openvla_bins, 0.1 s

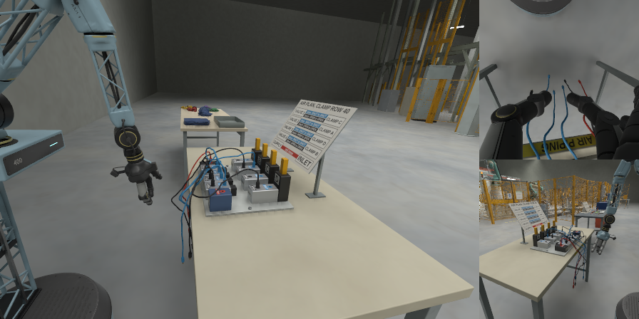R -376 154 918, 9 87 49, -19 -47 86, 26, tips 0 -26 176, 30 125 156, 0 24 178, -30 123 159. Base. Camera 1309, 5 -94 -32

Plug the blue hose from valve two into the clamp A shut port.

132 144 139 129 131 125 44 128 128 128 128 128 128 128 128 128 128 128 128 128 128 128
